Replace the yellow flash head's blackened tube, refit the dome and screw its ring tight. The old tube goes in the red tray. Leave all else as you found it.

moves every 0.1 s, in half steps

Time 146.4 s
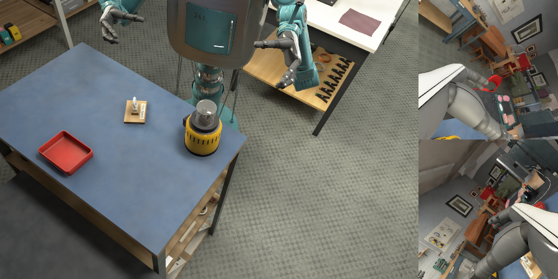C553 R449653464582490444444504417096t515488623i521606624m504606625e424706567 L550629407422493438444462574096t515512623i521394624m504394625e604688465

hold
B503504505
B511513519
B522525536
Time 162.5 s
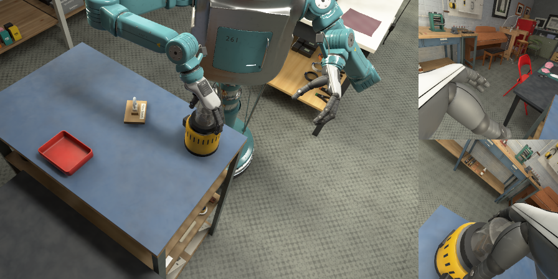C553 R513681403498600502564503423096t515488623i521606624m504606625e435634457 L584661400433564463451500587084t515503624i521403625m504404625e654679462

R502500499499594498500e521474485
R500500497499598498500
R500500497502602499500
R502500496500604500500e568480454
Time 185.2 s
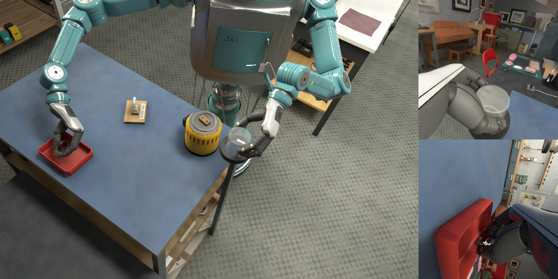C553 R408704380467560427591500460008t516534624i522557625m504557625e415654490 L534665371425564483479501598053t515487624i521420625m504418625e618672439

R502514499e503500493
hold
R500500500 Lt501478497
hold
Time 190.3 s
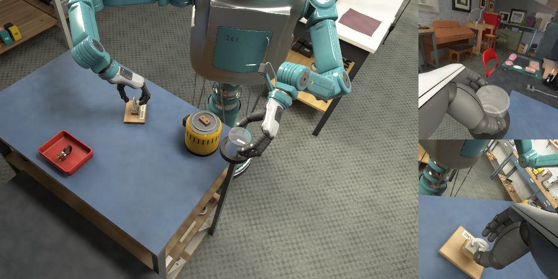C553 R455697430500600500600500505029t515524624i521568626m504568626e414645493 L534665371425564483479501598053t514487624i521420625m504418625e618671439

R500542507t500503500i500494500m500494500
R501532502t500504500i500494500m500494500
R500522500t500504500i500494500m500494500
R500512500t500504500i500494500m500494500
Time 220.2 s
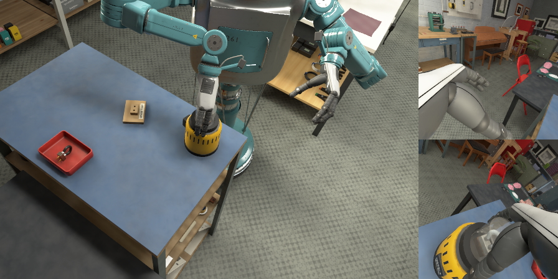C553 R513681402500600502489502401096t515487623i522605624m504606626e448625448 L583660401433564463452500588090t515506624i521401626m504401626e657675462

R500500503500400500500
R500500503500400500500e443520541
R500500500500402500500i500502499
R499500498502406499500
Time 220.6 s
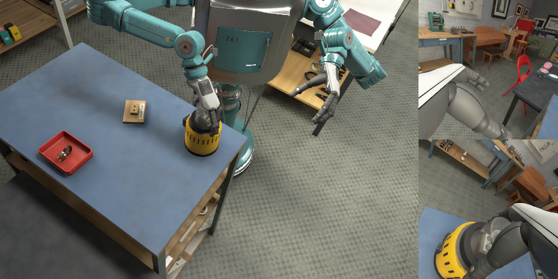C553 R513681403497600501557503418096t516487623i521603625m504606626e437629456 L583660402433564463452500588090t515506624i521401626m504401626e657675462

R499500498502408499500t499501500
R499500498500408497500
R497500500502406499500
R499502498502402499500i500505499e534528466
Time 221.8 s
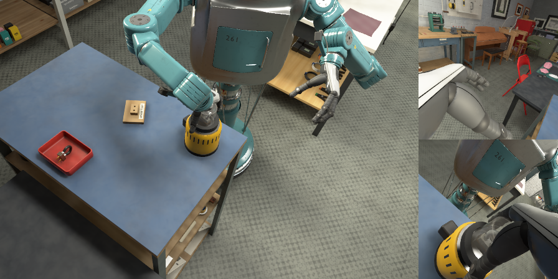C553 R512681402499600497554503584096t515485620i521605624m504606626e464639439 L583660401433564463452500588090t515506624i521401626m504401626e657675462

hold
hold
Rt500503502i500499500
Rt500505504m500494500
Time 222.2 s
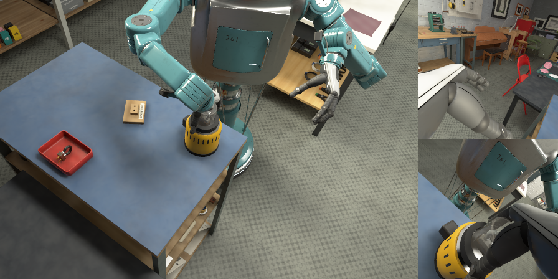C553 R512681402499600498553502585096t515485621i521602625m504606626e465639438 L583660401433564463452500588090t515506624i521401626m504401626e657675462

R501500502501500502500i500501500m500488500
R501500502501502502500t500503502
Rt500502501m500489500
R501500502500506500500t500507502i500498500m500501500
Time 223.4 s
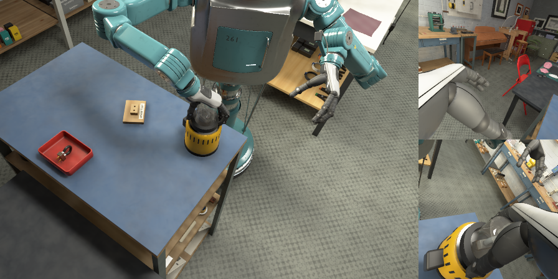C553 R512681403496600500599504489080t515500626i521595627m504595625e441637451 L583660402433564463452500588090t515506624i521401626m504401626e657675462

R502500499500598500500
R502502499500596500500e475464527
R502504499499594498500
R502506499500594500500
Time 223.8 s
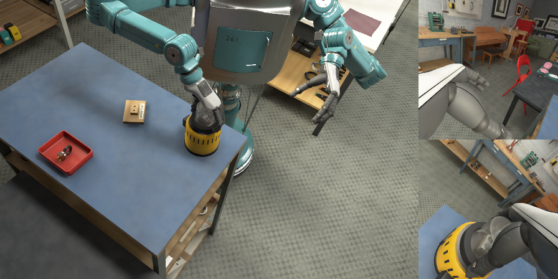C553 R513682403498600501569503428080t515500626i521595627m504595625e435631457 L583660402433564463452500588090t515506624i521401626m504401626e657675462

R502510499500594500500e518496484
R500510497500592500500
R500510497500588500500
R500510497501576502500
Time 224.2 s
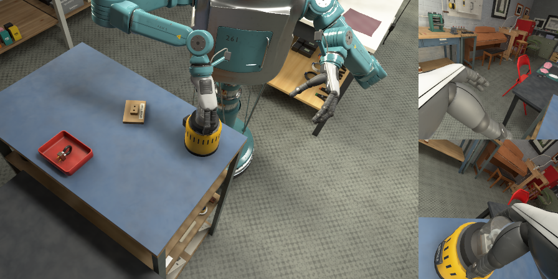C553 R513682402500600502512502401080t514500626i521595627m504595625e440629453 L583660402433564463452500588090t515506624i521401626m504401626e657675462

R500510497501558502500
R499510498501542502500t504525501
R497510500501526502500
R497510500501516502500
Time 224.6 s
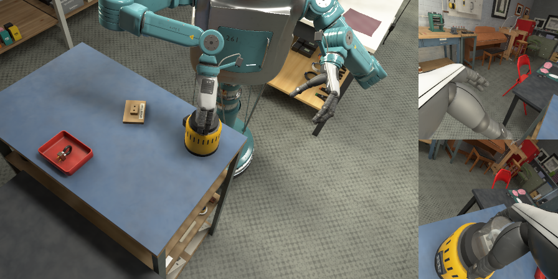C553 R513682402500600501487501401080t513500626i522594627m505595625e446628449 L583660402433564463452500588090t515506624i521401626m504401626e657675462

R497510500501514502500t506525501
R497510500502514503500e514492492
R497510500504514502500e514494492
R497510500503514500500
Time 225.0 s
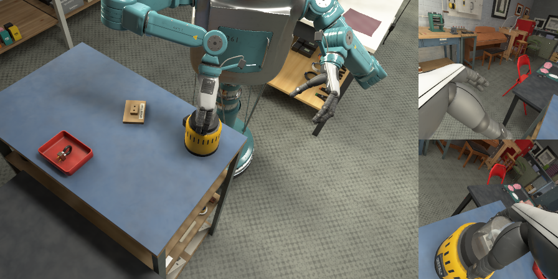C553 R513682402500600501479501402080t513500626i522594627m505595625e448627448 L583660402433564463452500588090t515506624i521401626m504401626e657675462

R497508500503512500500t507525501i498485502
R497508500502512503500
R497510500502512503500
R497510500503512500500
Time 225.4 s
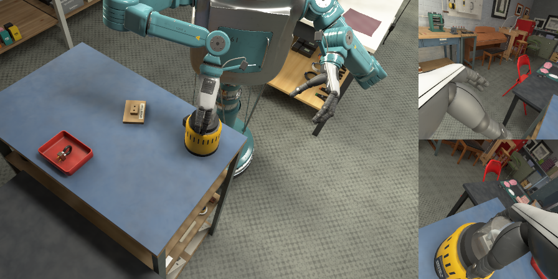C553 R513682402500600501473501404080t514500626i522595627m505594625e450627447 L583660402433564463452500588090t515506624i521401626m504401626e657675462

R497510500503510500500
R497510500503508500500
R497510500504506502500
Rt507526501i498484501m499489500
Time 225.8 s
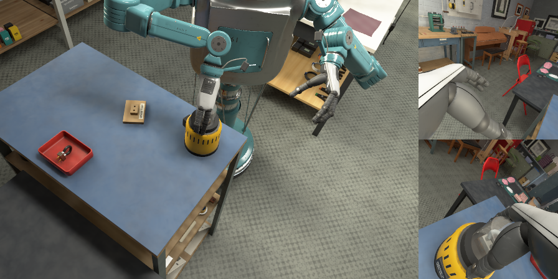C553 R513682402500600501470501405080t514500626i522594627m505594625e450627447 L583660402433564463452500588090t515506624i521401626m504401626e657675462

hold
hold
hold
R498510501503512500500
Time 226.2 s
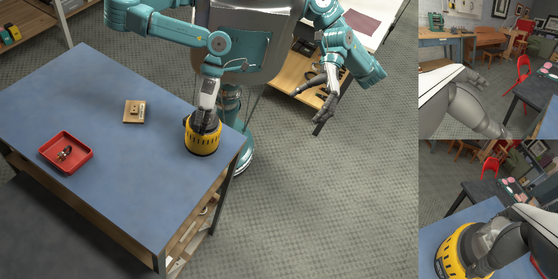C553 R513682402500600501470501405080t515499626i521594627m504594625e450627446 L583660402433564463452500588090t515506624i521401626m504401626e657675462

R498510501503518500500
R497510500504522502500
R496510501504522502500
R498500501500496500500t509525501i497486501
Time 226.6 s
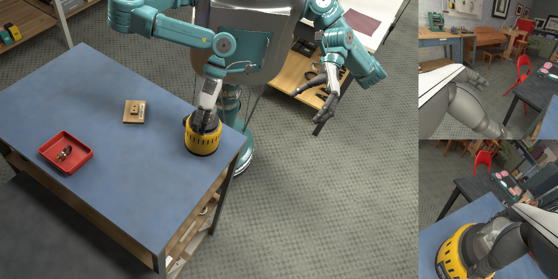C553 R514682402500600500461500408079t513500626i522593627m505595625e453627445 L583660402433564463452500588090t515506624i521401626m504401626e657675462

R497500500
hold
hold
hold
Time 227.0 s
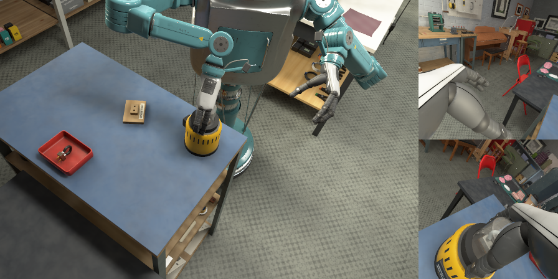C553 R514682402501600500466500406079t516500626i521594627m504594626e451627446 L583660401433564463452500588090t515506624i521401626m504401626e657675462

Rt504515501i498491501m500493500
R500500500t501503500i500499500m500499500
Rt500499500i500501500m500501500
Rt501499500i500502500m500502500
R498498501t501499500i500502500m500502500
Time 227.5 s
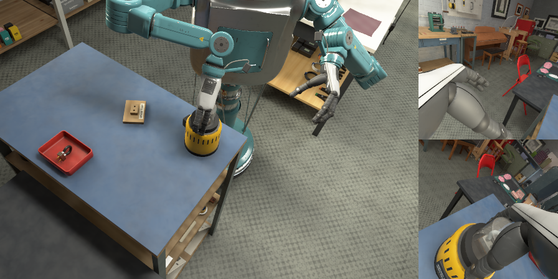C553 R514682402501600500465500406084t516497625i521596627m504596626e452627446 L583660401433564463452500588090t515506624i521401626m504401626e657675462

Rt501499500i500502500m500502500
R500500500t500495499i500505499m500509500
Rt499492498i500507498m500509500
Rt499492498i499508498
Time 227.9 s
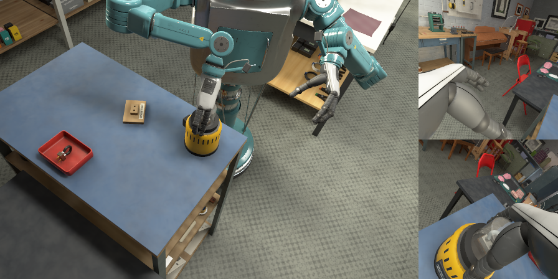C553 R513682402501600500464501407096t516491624i522602625m504605626e452627446 L583660401433564463452500588090t515506624i521401626m504401626e657675462

Rt499493498
Rt500498499i500502499
Rm500501500
R500500500500498500500
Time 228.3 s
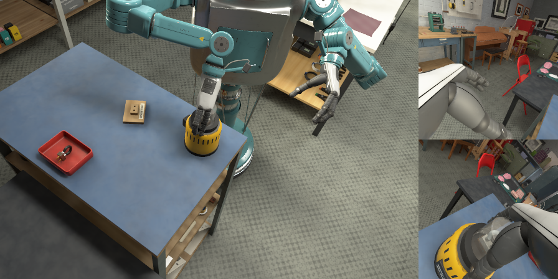C553 R514682402501600500465501406096t516487622i521602625m504606626e452627446 L583660401433564463452500588090t515506624i521401626m504401626e657675462

R500500500500496500500
R497498500500496500500i500505499
R496496501500496500500t499502501i500506498
R494488502500494500500
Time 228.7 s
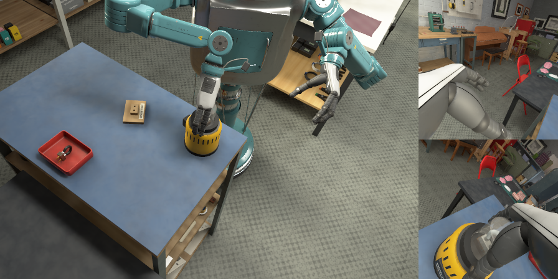C553 R513681402500600500468500405096t516488623i521607624m504606626e451627446 L583660401433564463452500588090t515506624i521401626m504401626e657675462

R494472502500488500500i500501500
R498452501500480500500t500499500
R500434500500472500500e483468522
R496426498500472497500
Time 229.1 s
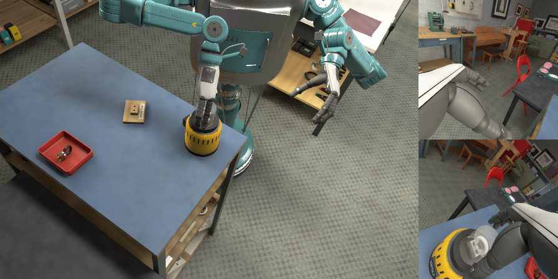C553 R513670402500600500483500401096t515488623i521606624m504606626e447623449 L583660401433564463452500588090t515506624i521401626m504401626e657675462

R487428495500476493500
R471440491497488482500
R449460487493510463500
R432478484493528449500
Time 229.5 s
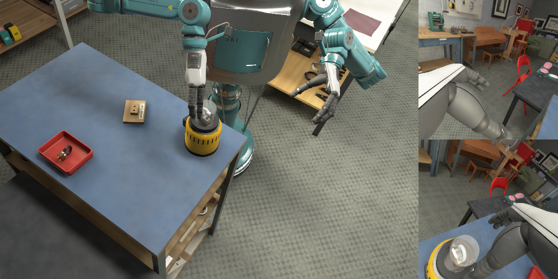C553 R506659400520598497485500401096t515488623i521606624m504606626e437623457 L583660401433564463452500588090t515506624i521401626m504401626e657675462

R426488482494536443500
R424490480493536441500
R426492482493536441500e439538580
R430492484493534446500
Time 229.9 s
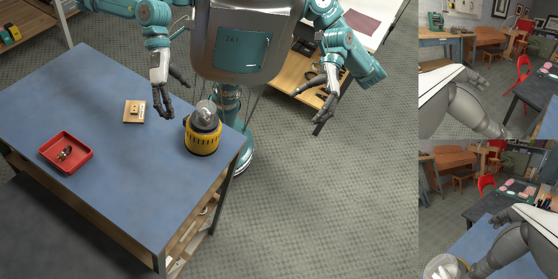C553 R491656395556581482461507408096t515488623i521606624m504606626e422632473 L583660401433564463452500588090t515506624i521401626m504401626e657675462

R444494486494526457500
R464498491497518472500
R483500497498510487500
R496500498
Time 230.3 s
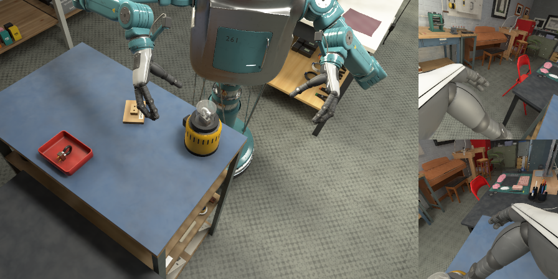C553 R485655393567569473452513413096t515488623i521606624m504606626e417636482 L583660401433564463452500588090t515506624i521401626m504401626e657675462

R499500498500500500500
hold
R500500500
hold
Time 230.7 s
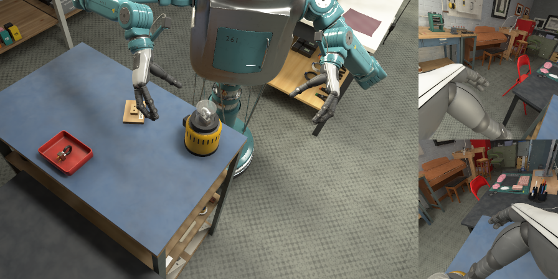C553 R485655393567569474452513413096t515488623i521606624m504606626e417636482 L583660401433564463452500588090t515506624i521401626m504401626e657675461

hold
hold
hold
hold
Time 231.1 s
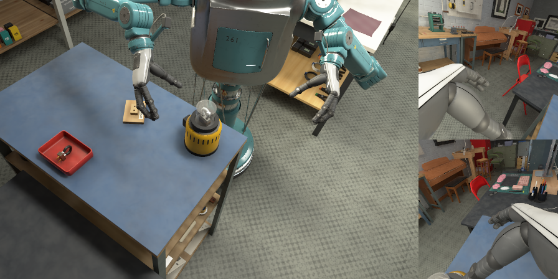C553 R485655393567570474452513413096t515488623i521606624m504606626e418636482 L583660401433564463452500588090t515506624i521401626m504401626e657675461

hold
hold
hold
hold
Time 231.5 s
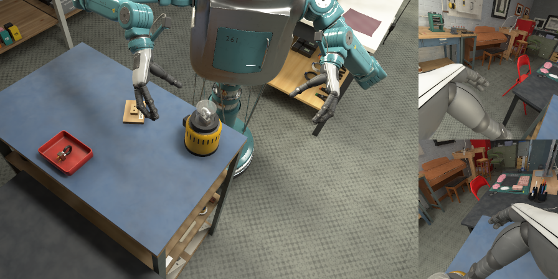C553 R485655393567570474452513413096t515488623i521606624m504606626e418636482 L583660401433564463452500588090t515506624i521401626m504401626e657675461

done
